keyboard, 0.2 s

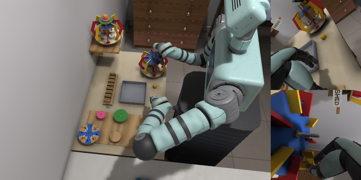R 157 931 994, 38 75 55, -77 -7 63, 0, tips 13 32 104, 14 44 106, 4 34 55. L 106 992 590, 0 100 0, 27 0 -96, 65, tips 13 0 105, 18 -78 106, 4 -78 105. Base. Camera 1082, 0 81 58, 100 0 0

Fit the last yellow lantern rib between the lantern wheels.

R> f1 q1 L> x1
